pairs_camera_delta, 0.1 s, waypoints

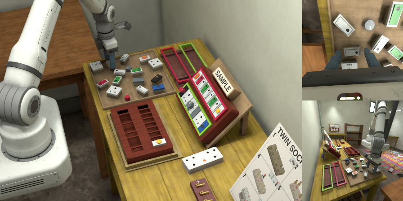R -164 -158 2011, 5 75 66, 39 59 -71, 59. Base. Camera 1225, -6 -76 -65

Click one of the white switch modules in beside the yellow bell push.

position x=+0 y=+2 z=+2 rotation rx=+0.0 ry=-0.3 rz=-0.2 grip=-40 | base forward=+0 left=+0 turn_left=+0.0
